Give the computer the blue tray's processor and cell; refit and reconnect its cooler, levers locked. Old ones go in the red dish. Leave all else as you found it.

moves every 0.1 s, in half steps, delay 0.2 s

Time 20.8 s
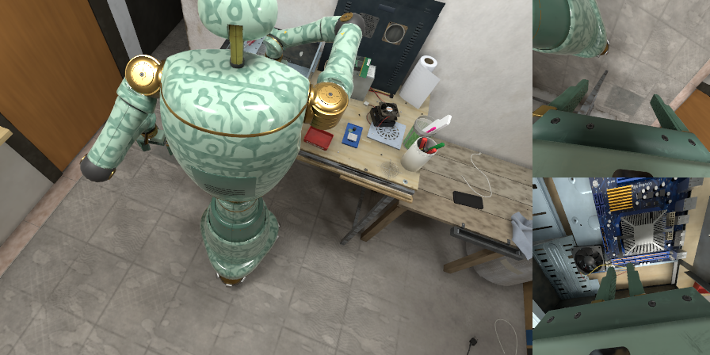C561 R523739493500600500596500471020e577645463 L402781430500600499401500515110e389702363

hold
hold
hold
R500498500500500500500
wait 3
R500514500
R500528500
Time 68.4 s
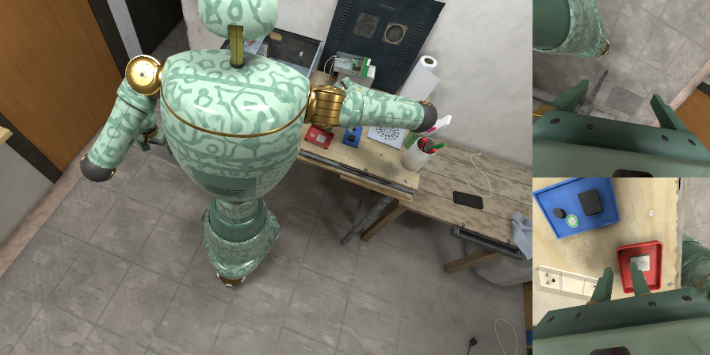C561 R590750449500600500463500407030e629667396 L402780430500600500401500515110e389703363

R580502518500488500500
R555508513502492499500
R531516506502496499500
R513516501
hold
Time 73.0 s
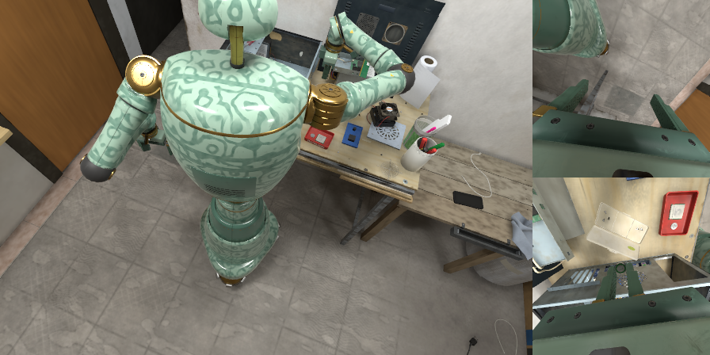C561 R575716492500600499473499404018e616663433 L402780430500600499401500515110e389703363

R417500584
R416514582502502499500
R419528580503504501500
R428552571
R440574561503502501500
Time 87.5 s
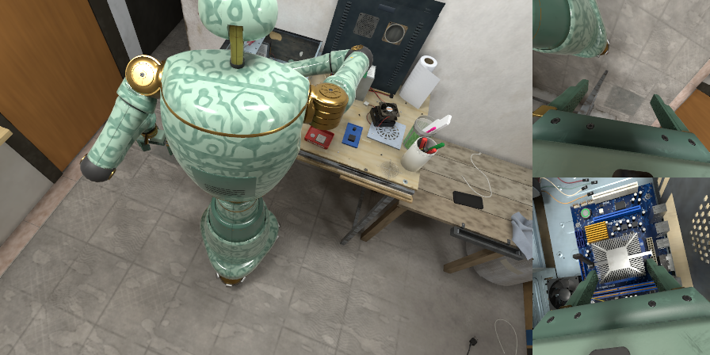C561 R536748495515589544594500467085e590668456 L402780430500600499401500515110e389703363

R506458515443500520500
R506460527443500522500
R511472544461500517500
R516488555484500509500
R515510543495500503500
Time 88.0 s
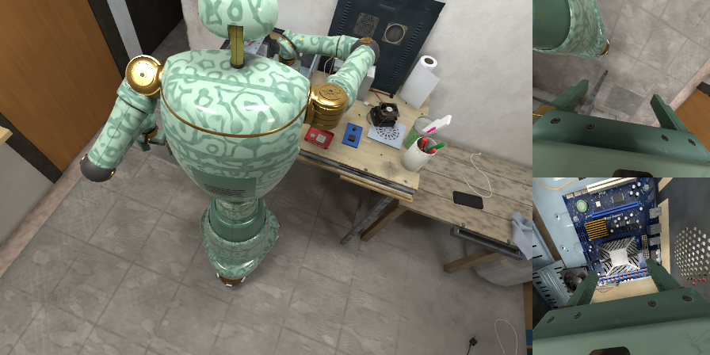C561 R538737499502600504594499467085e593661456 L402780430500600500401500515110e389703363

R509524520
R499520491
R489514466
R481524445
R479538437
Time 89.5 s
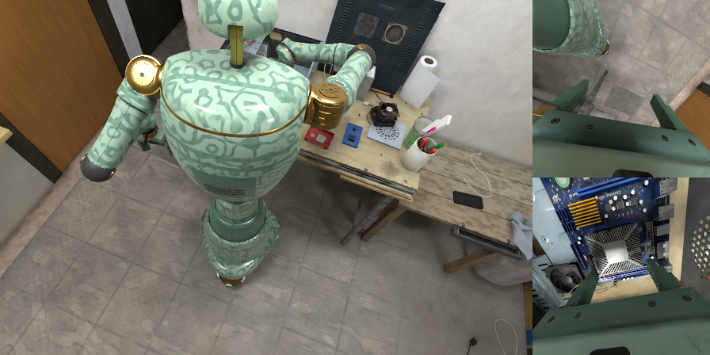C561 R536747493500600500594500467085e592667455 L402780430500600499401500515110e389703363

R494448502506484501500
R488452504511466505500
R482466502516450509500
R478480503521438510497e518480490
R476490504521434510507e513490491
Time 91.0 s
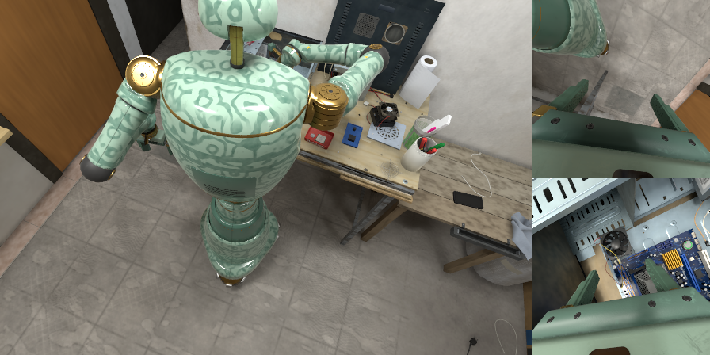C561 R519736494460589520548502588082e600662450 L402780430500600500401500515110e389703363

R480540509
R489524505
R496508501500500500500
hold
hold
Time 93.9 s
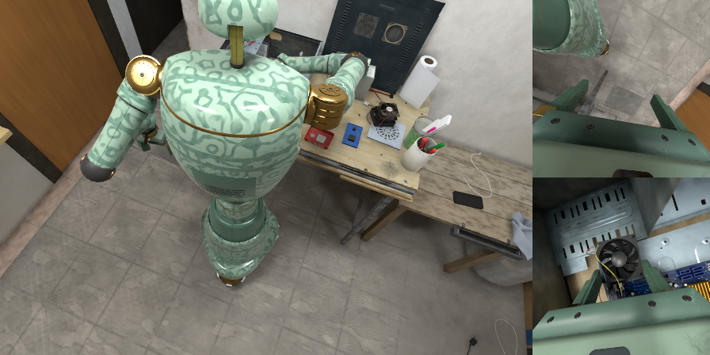C561 R509752498457588519541500591069e589673455 L402780430500600499401500515110e389703363

R499484498
R500494500
hold
hold
R514484495500508500500
R529468490500518500500
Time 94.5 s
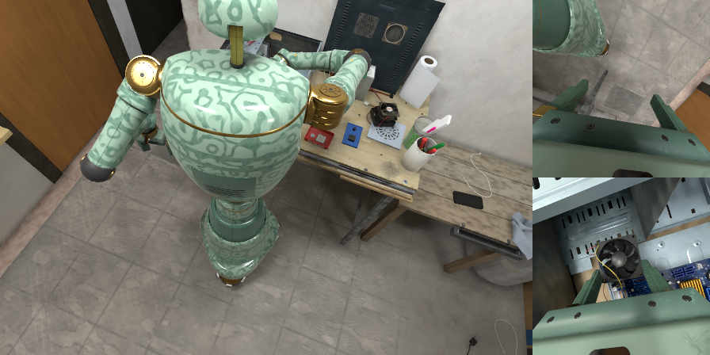C561 R509748498457588519541500591069e590671455 L402780430500600499401500515110e389703363

R540468487500534500500
R545478488500552500500
R546488493502564499500
R545494495502570499500
R544498497503572501500
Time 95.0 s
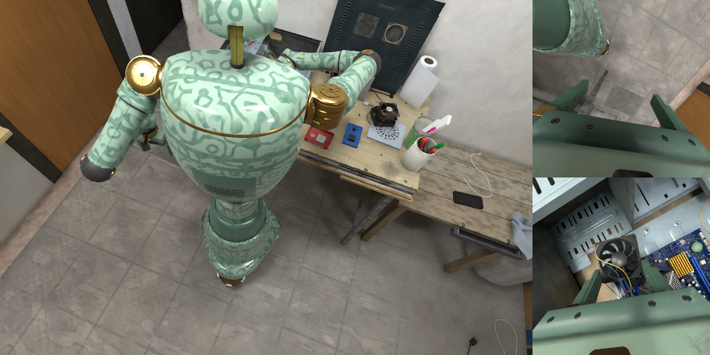C561 R517743496463588529562500578069e598669451 L402780430500600500401500515110e389703363

R540498499504572499500
R536500499504572499500e482482520
R533502499506570501500e454418553
R537500501509570499500e437394563
R540498502508568497500e436426549
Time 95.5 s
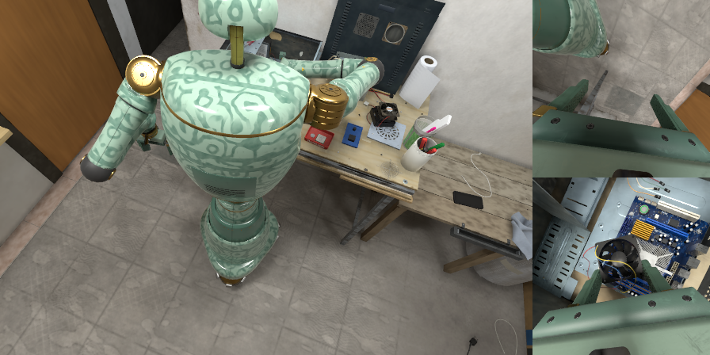C561 R528742495488587548597500524069e599671449 L403780430500600500401500515110e389703363

R532498500505556497500e453466530
R523500499503542498500e468492517
R512500499502524499500e484498509
hold
hold
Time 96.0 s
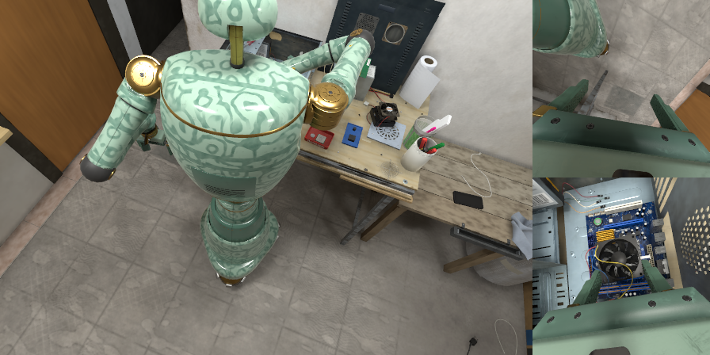C561 R536742495516584552595500470069e587656459 L402780430500600500401500515110e389703363

hold
hold
hold
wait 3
R500506500
R498512501
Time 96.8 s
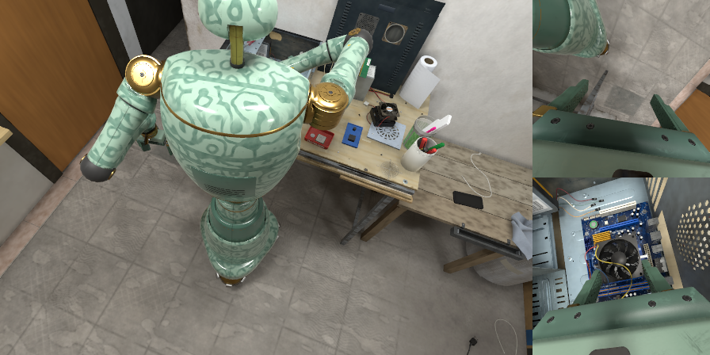C561 R537742495518584551594500467069e586656459 L402780430500600500401500515110e389703363

R498510504494500502500e498500501
R499506503491500504500
R499504503489500505500
R500508500492500503500
hold
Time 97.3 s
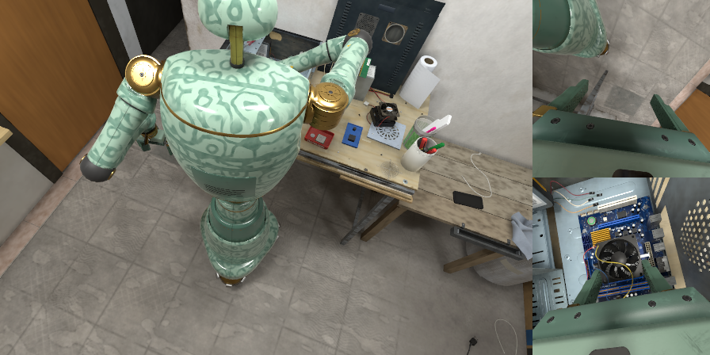C561 R536744496516587546594500467069e586656459 L402780430500600500401500515110e389703363

R500506500497500499500
hold
hold
R500506500497500499514
R500506500497500499513
hold
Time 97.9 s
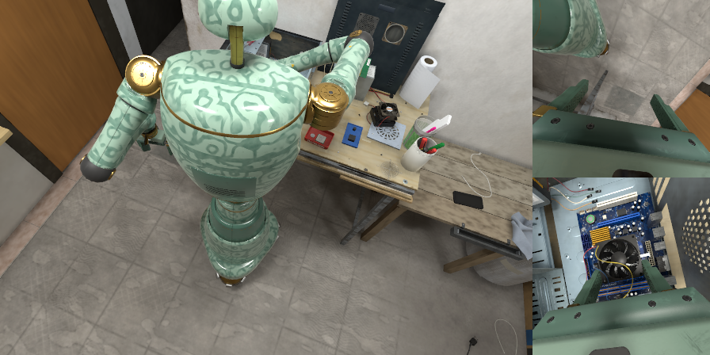C561 R536744496515588545594501467069e587657459 L402780430500600500401500515110e389703363

hold
R501496497
R498480489
R494460480
R490438471
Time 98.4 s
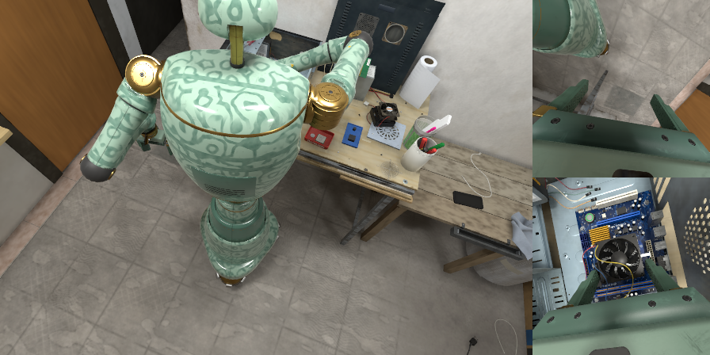C561 R536745496516588544594500467082e587657459 L402780430500600500401500515110e389703363

R489420466498500501500
R496406469489500502500e519428485
R502398479482500505500
R506402488476500507500
R507412493476500507500
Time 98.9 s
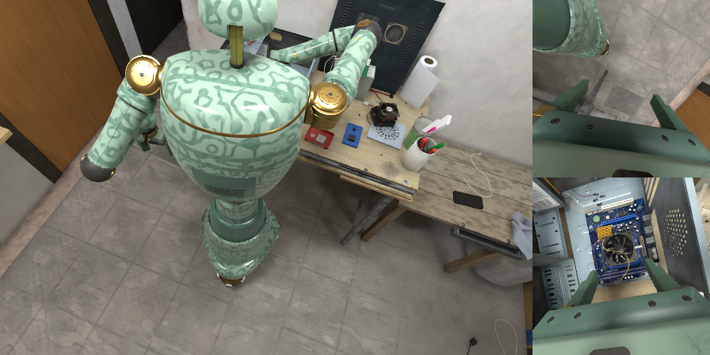C561 R534727489514590542594500467082e590644457 L402781430500600500401500515110e389703363

R505434497480500506500
R503454498486500505500
R502476499
hold
hold
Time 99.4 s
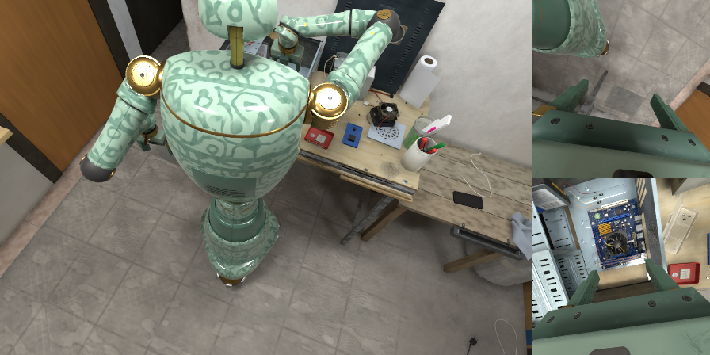C561 R536707487509596525595500467082e596633451 L402780430500600500401500515110e389703363

hold
hold
hold
hold
hold
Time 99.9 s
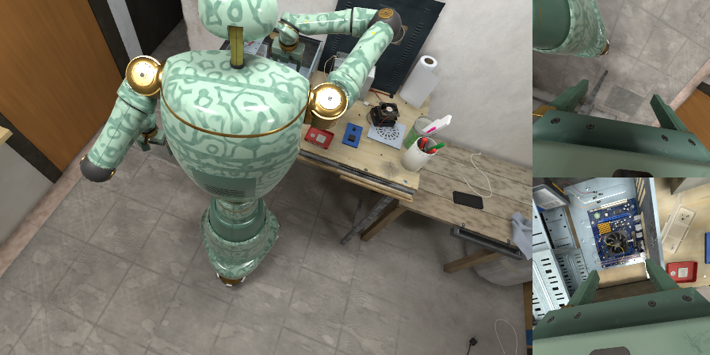C561 R536706487509597525594500467082e596633450 L402780430500600500401500515110e389703363

hold
hold
hold
hold
hold
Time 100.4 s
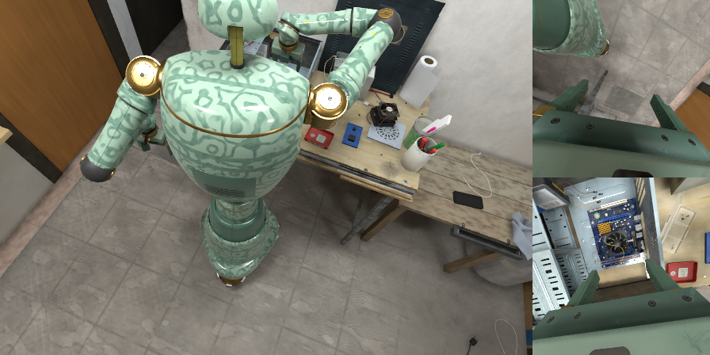C561 R536706487509597525594500467082e596633450 L402780430500600500401500515110e389703363

done
